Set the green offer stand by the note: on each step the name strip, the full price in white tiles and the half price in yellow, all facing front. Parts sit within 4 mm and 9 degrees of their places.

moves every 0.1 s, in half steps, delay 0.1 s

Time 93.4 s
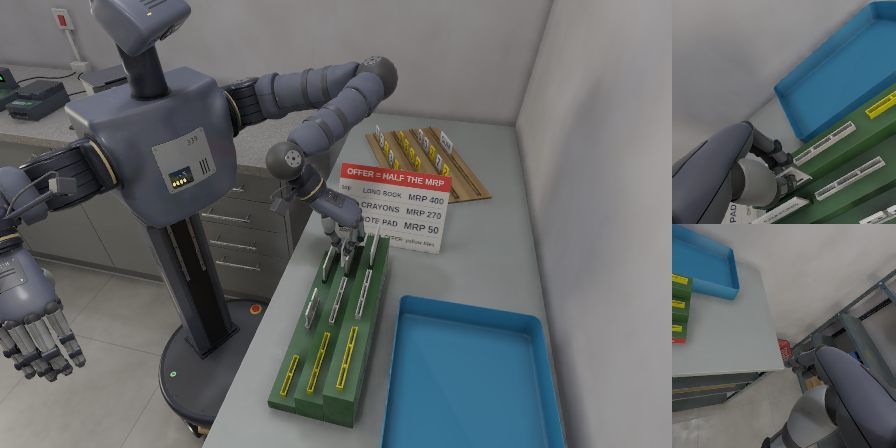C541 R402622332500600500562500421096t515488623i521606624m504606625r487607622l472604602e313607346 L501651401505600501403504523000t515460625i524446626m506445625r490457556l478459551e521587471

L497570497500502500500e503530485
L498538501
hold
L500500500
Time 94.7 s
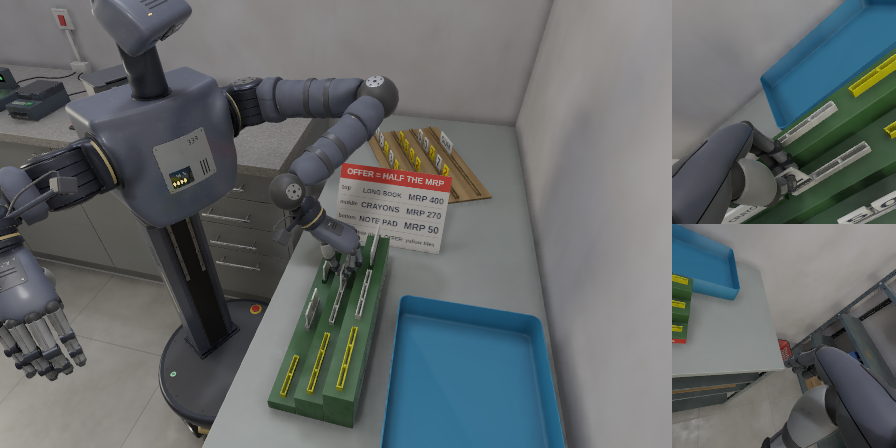C541 R402622332500600500562500421096t515488623i521606624m504606625r487607622l472604602e313607346 L501666400505600500403505523000t515460625i524446626m506445625r490457556l478459551e522596467

L500510500
L501506502t503483494l500499500
hold
hold
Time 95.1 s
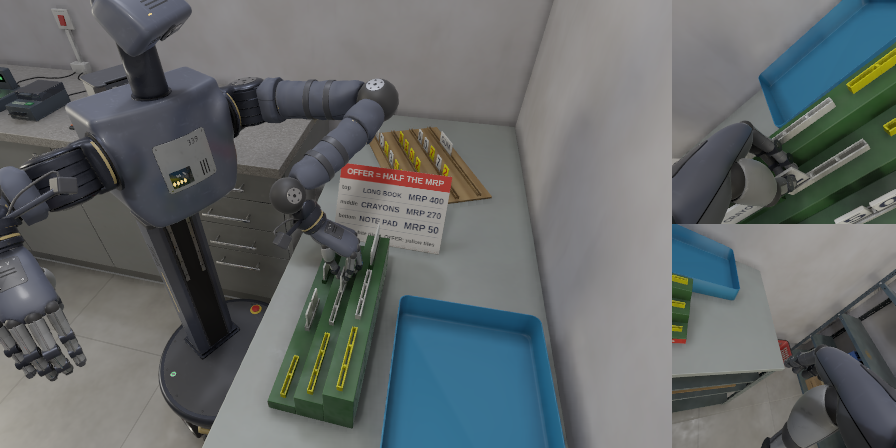C541 R402622332500600500562500421096t515488623i521606624m504606625r487607622l472604602e313607346 L501668400505600500403505523000t515460625i524446626m506445625r490457556l478459551e522597466

hold
L500504500t502491497i499505498m500504498
L500506500t500499500i500501500m500501500
Lt500501500i500499500m500499500
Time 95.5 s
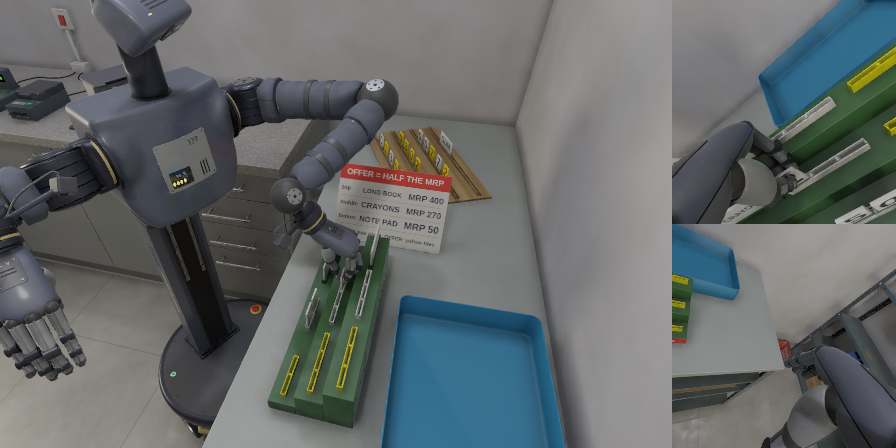C541 R402622332500600500562500421096t515488623i521606624m504606625r487607622l472604602e313607346 L501669400505600500403505523000t516460625i524446626m506445625r490457556l478458551e522597467

Lt500502500i500497500m500497500
Lt500503500i500496500m500496500
Lt500507500i500493500m500493500r500501502l500501501
Li499495500m500495500r500503503l501502503
